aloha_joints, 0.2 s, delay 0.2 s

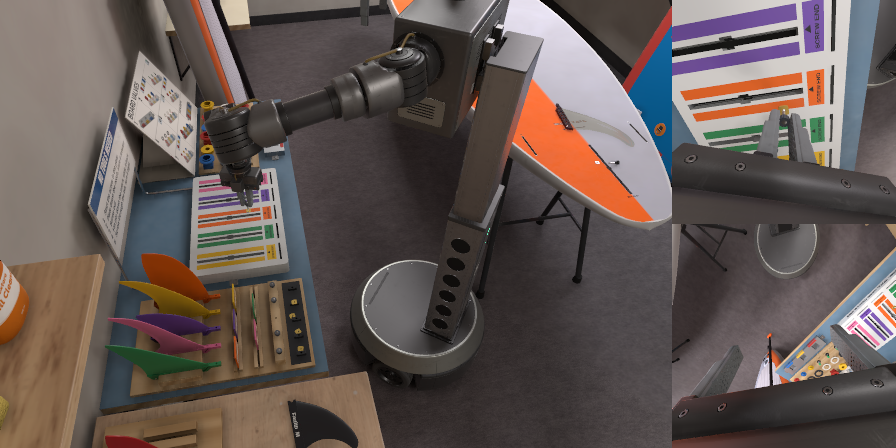R joints 139 18 -89 135 -63 43 -142, 303 -96 507, 0 0 -100, 0 100 0, 110. L joints 78 49 -107 96 -65 -10 -118, 475 378 98, -1 0 -100, -96 -28 1, 13. Torso joints 926. Base. Camera -260 1163 1105, 33 -60 -73, -88 -47 -1
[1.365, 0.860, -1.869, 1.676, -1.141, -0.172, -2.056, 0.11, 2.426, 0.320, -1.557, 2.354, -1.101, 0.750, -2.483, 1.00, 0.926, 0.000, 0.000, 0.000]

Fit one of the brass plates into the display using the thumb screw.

[1.379, 0.601, -1.844, 1.315, -1.164, -0.051, -2.107, 0.00, 2.426, 0.321, -1.557, 2.354, -1.101, 0.750, -2.485, 1.00, 0.926, 0.000, 0.000, 0.000]
